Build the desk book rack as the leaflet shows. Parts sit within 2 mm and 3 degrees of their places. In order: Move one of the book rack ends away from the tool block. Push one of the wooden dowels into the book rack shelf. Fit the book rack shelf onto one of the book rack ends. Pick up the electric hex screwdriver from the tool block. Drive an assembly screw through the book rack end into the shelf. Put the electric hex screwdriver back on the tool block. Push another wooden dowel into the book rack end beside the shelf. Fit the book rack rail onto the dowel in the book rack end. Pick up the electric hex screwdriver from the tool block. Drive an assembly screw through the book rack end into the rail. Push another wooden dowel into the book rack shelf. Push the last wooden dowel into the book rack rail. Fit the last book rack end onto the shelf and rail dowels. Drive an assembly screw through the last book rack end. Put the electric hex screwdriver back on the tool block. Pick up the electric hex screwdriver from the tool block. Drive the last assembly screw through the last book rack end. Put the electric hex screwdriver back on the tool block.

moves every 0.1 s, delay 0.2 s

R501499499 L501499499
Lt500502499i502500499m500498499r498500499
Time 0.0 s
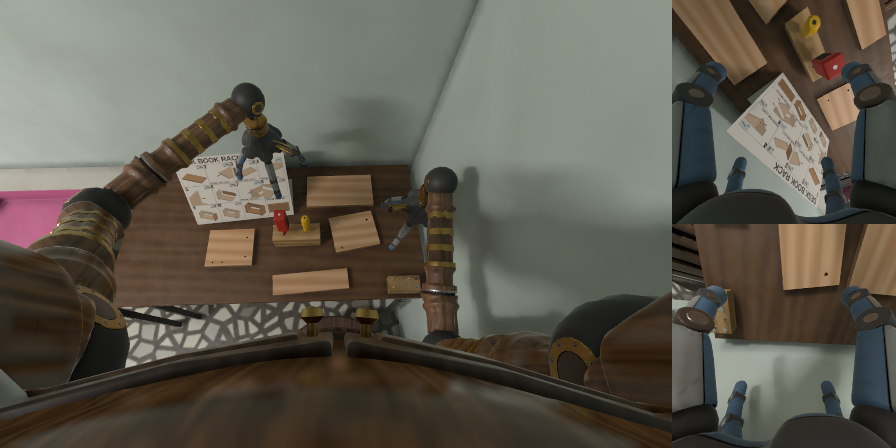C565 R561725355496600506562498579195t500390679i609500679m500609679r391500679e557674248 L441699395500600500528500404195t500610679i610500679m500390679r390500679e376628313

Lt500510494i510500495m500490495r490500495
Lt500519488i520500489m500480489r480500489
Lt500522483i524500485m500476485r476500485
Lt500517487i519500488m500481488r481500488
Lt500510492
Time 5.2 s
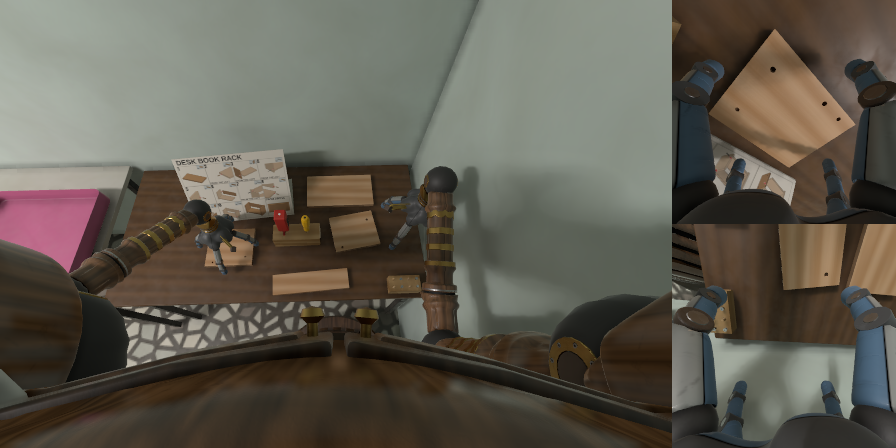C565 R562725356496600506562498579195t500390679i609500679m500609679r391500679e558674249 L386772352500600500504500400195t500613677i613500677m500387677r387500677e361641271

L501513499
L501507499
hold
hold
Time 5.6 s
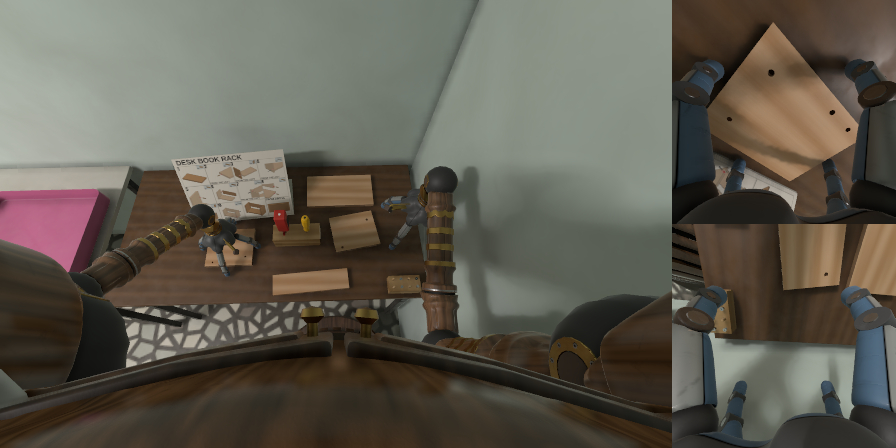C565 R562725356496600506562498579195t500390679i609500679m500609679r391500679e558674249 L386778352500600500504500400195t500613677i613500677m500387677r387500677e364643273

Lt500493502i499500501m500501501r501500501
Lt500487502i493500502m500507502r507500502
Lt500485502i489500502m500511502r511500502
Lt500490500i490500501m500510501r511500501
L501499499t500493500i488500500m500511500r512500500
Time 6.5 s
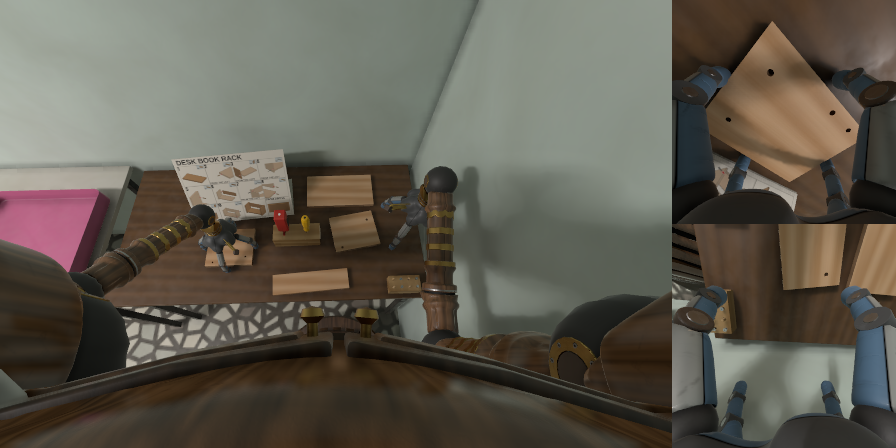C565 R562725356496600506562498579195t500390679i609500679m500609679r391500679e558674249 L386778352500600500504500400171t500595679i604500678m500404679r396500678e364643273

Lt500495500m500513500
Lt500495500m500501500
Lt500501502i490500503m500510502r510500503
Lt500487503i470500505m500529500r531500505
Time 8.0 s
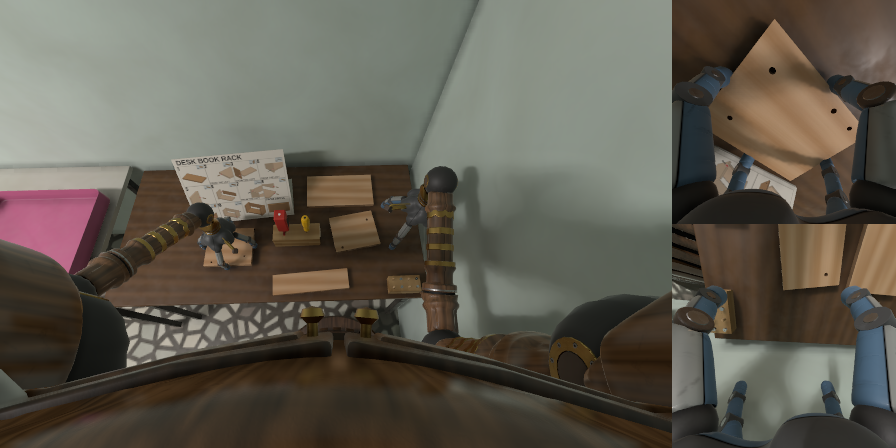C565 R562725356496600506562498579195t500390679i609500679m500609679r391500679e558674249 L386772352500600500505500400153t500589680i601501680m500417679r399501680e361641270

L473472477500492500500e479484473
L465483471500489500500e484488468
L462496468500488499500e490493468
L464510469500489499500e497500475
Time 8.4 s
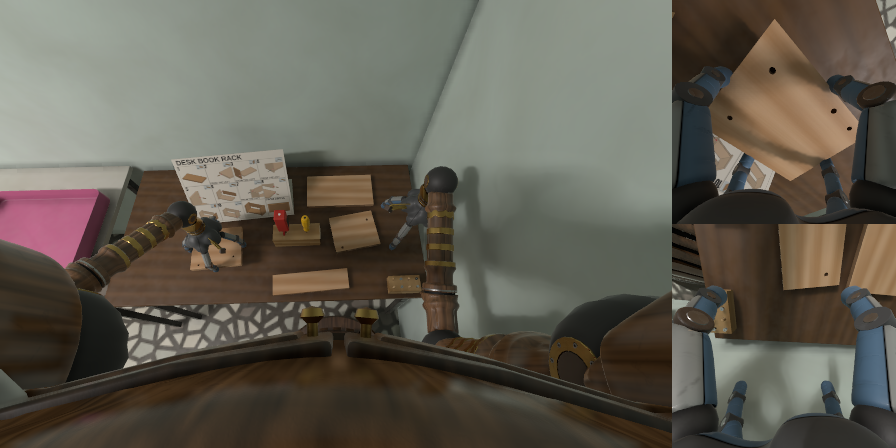C565 R562726356496600506562498579195t500390679i609500679m500609679r391500679e558674249 L375761343499600500516501401153t500589680i601501680m500417679r399501680e352635258

L468520473499490500500
L478523481499493501500
L487521488500496501500
L494517493
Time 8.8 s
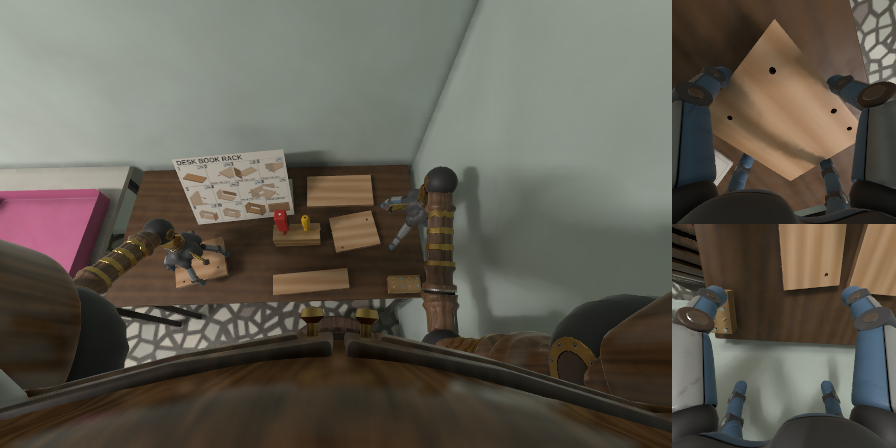C565 R562726356496600506562498579195t500390679i609500679m500609679r391500679e558674250 L361771332500600500531500405153t500589680i601501680m500417679r399501680e353636249

L498513497
L501511499
L500509499
L500504499
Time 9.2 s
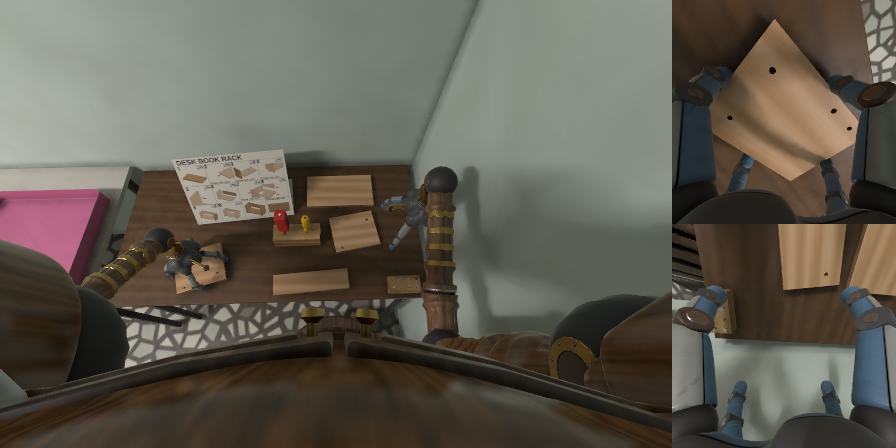C565 R562726356496600506562498579195t500390679i609500679m500609679r391500679e558674249 L359777330500600500532500405153t500589680i601501680m500417679r399501680e356640250

L501500499500499500500
hold
hold
L501498499
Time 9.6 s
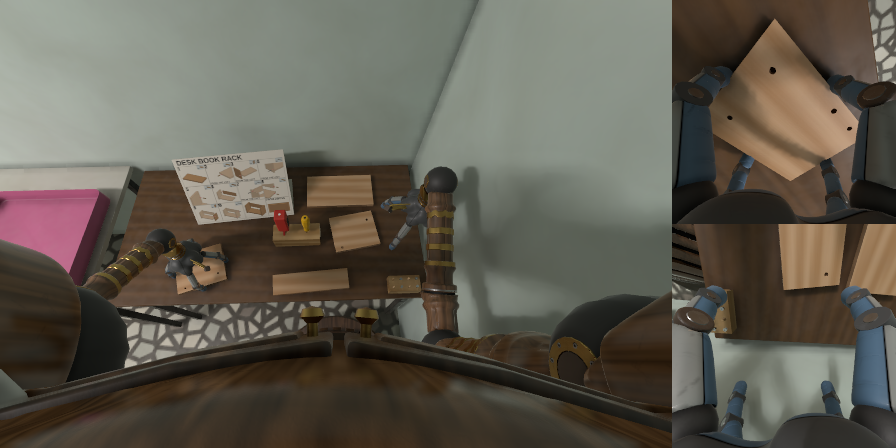C565 R562726356496600506562498579195t500390679i609500679m500609679r391500679e558674250 L359778331500600500533500405153t500589680i601501680m500417679r399501680e357640251

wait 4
Li447499501r552500501
hold
hold
Lt500479500i463499503m500535497r537500503
Lt500494500i489500502m500510500r511500502
Lt500501500i501500500m500499500r499500500
Lt500501500i501500500m500499500r499500500
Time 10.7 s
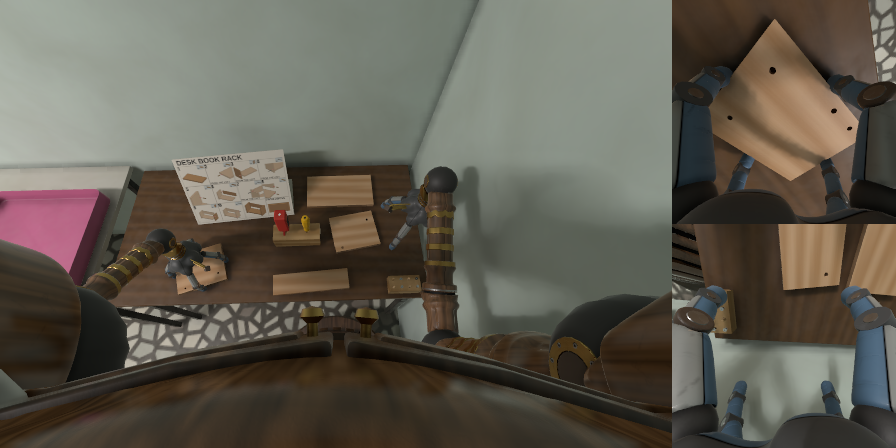C565 R562726356496600506562498579195t500390679i609500679m500609679r391500679e558674249 L359778330500600500533500406154t500590680i602502680m500417679r398502679e357640251

Lt500501501i501500501m500499501r499500501
Lt500501501i501500501m500498501r499500501
Lt500508500i506499500m500492500r494499500
Lt500514499i512499496m500482500r489499496
Lt500517497i515499492m500475498r485499492
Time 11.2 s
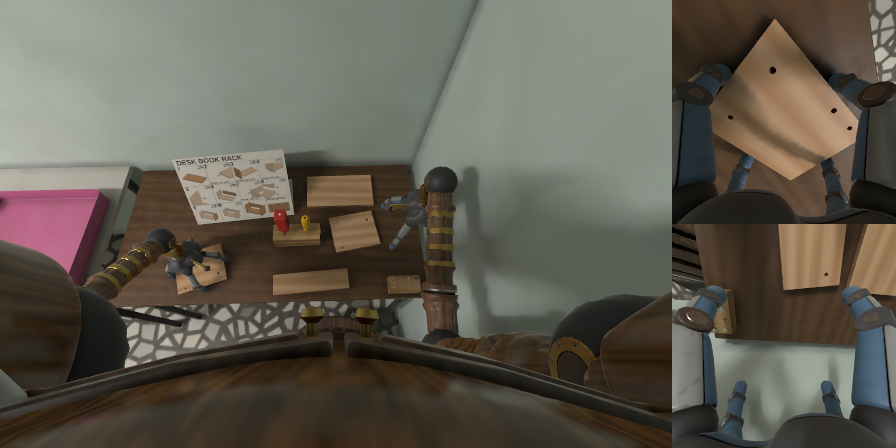C565 R562726356496600506562498579195t500390679i609500679m500609679r391500679e558674249 L359778330500600500533500406161t500593680i605501680m500413679r395502680e357640251

Lt500512497i510499493r490499493
Li504499497r496499497
Li499500500m500498499r501500500
L501498499i497500502r503500502
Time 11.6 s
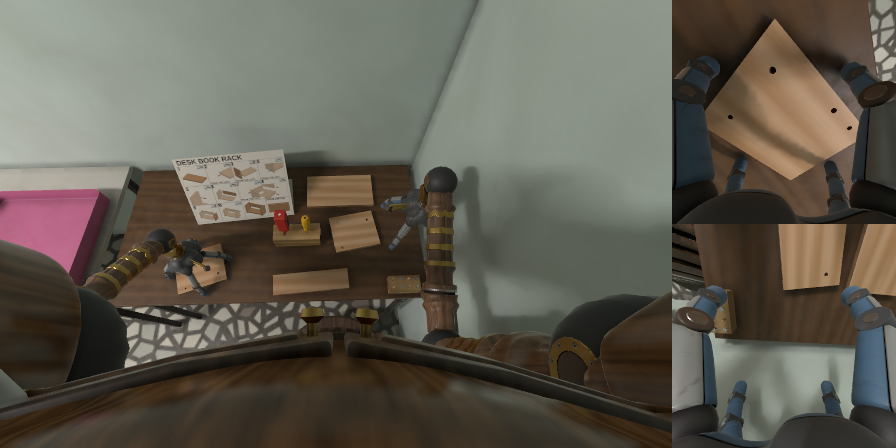C565 R562726356496600506562498579195t500390679i609500679m500609679r391500679e558674249 L359778330500600500533500406195t500612677i619500673m500387678r381500673e357640251

L501493499i496500503r504500503
L501486499i496500503r504500503
L501475499i496500503
L500469499
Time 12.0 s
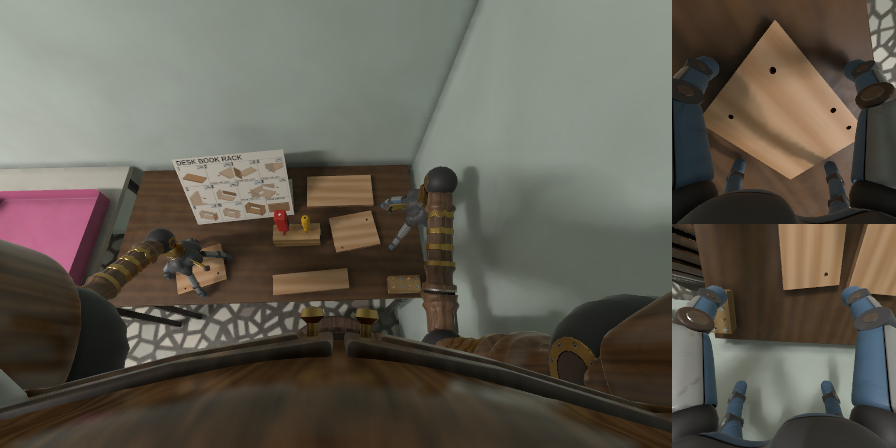C565 R562726356496600506562498579195t500390679i609500679m500609679r391500679e558674249 L359776330500600500533500406195t500613677i616500675m500387677r384500675e355639249

L500473499r501500501
L501482499t500501500
L501491500
L501497500
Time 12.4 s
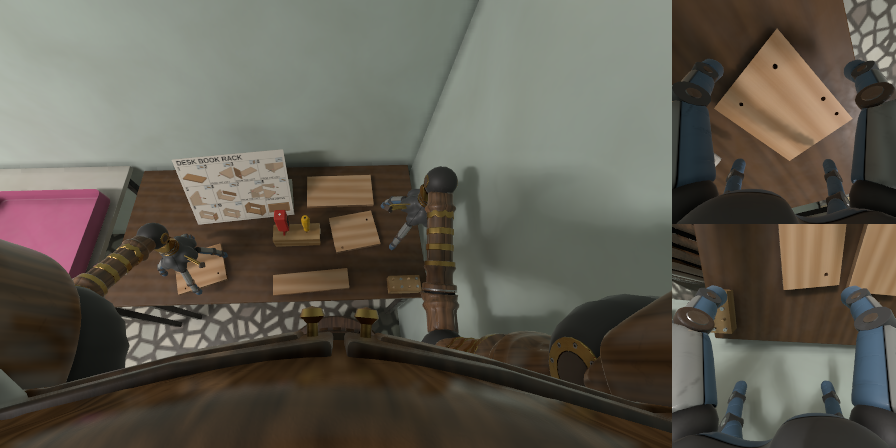C565 R562726356496600506562498579195t500390679i609500679m500609679r391500679e558674250 L359765330499600500533500406195t500613677i613500677m500387677r386500677e351634245

hold
hold
R499494497502500500500 L502493504498500500500
R496487496504500500500 L504485509496500500500
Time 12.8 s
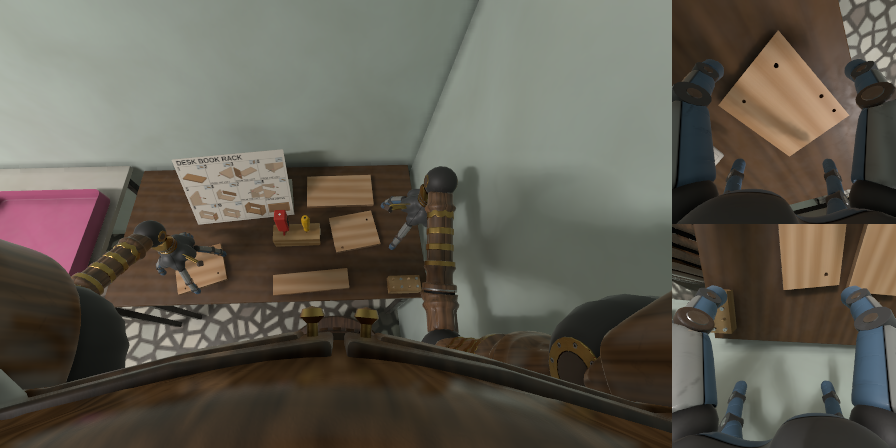C565 R562726356496600506562498579195t500390679i609500679m500609679r391500679e558674249 L359764331500600500533500406195t500614677i613500677m500387677r386500677e351634245

R491479494506500500500 L509474512494502500500e491488522
R487473492508500500500 L514465513493504499500e488483525
R485466491510501500500 L520458508493508499500
R484463490511501500500 L523455503494510499500
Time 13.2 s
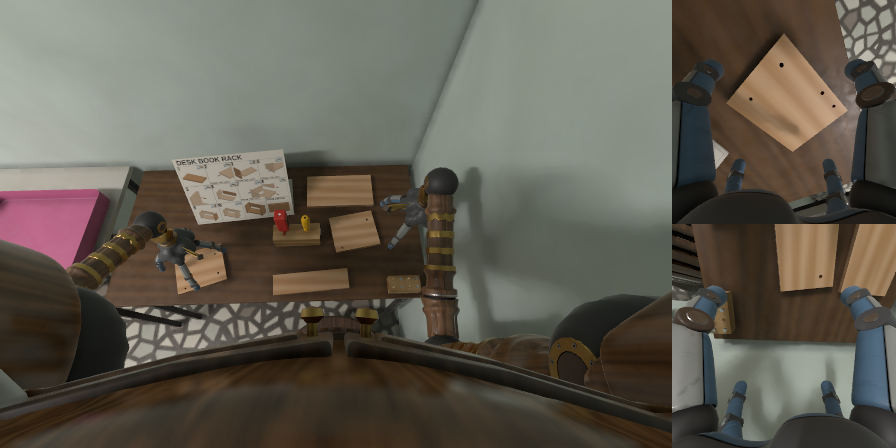C565 R559719355496599513562492578195t500390679i609500679m500609679r391500679e557674243 L361755335500600493531493405195t500614677i613500677m500387677r386500677e347629253

R484465490511500500500 L525455497495511498500
R486469491509500500500 L527456492496510498500
R490477493507500500500 L527456489497509498500e488480502
R494486496505500500500 L527457486498507498500e489481499
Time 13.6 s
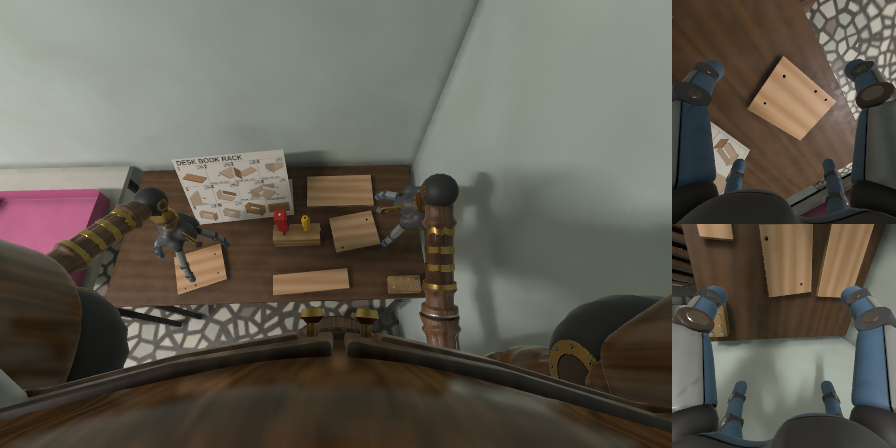C565 R551701351497595530562478575195t500390679i609500679m500609679r391500679e557674233 L373734335500599485515485402195t500614677i613500677m500387677r386500677e342621256

R498494498 L528459483499505499500e491484493
R500498499 L528460481500502499500e492487489
L528461479502499499500
L528462476503497500500
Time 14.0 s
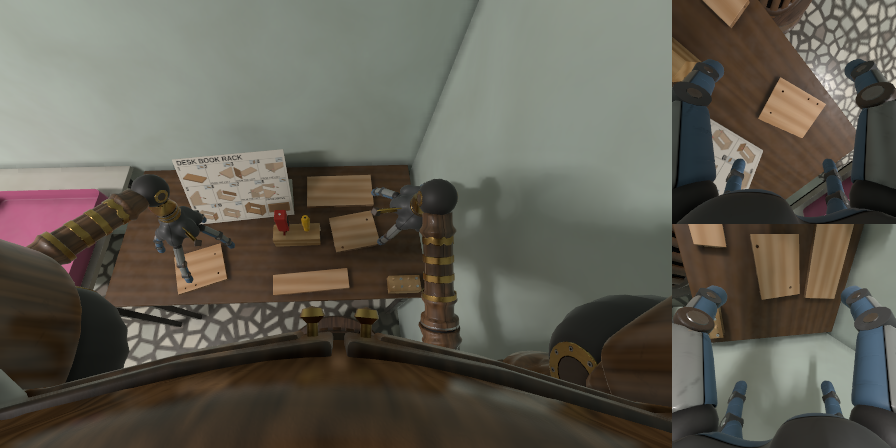C565 R549698350497594534562475574195t500390679i609500679m500609679r391500679e557674231 L383718329500599484507484402195t500614677i613500677m500387677r386500677e338613253

L526462474504494500500e495490477
L526464473505491500500e489476484
L525467472506488501500e484461494
L523470474507487501500e484457498
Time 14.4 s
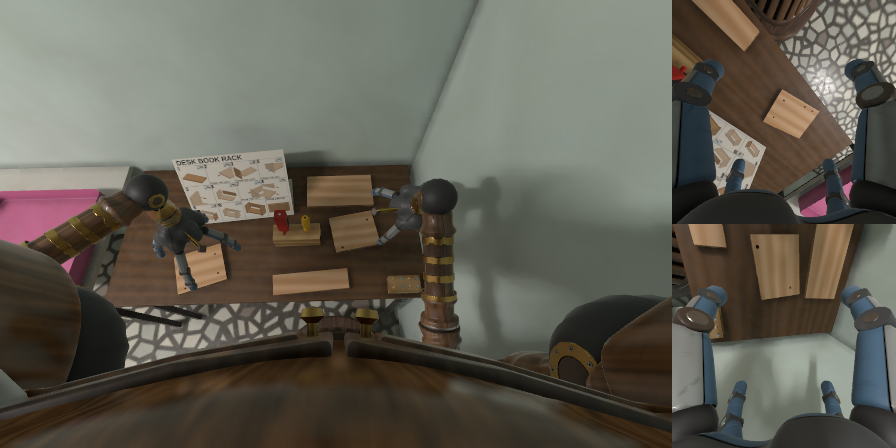C565 R549698351497594534562475574195t500390679i609500679m500609679r391500679e557674231 L395701320500600490514490401195t500614677i613500677m500387677r386500677e334607244

L518478479505489500500e491472495
L512486485503492500500e495484496
L507493492e497491500
L503497497e498496501
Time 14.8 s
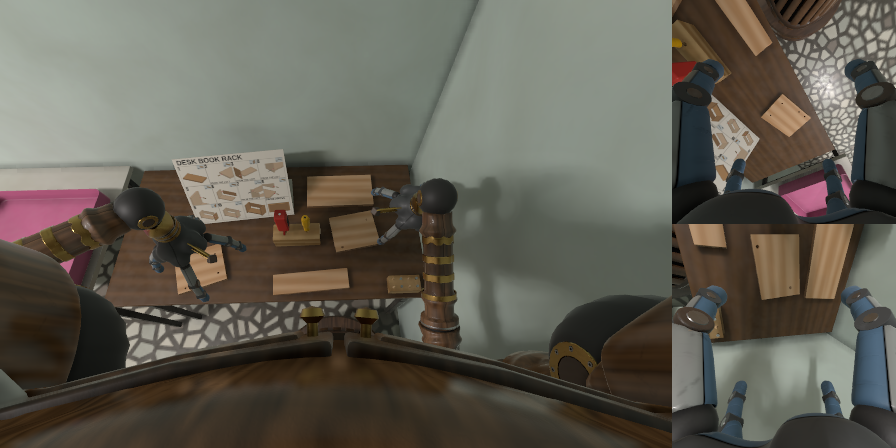C565 R549698351497594534562475574195t500390679i609500679m500609679r391500679e557674231 L403690310499600499531500405195t500614677i613500677m500387677r386500677e329594242

L501499499500500499500e500498500
hold
hold
hold
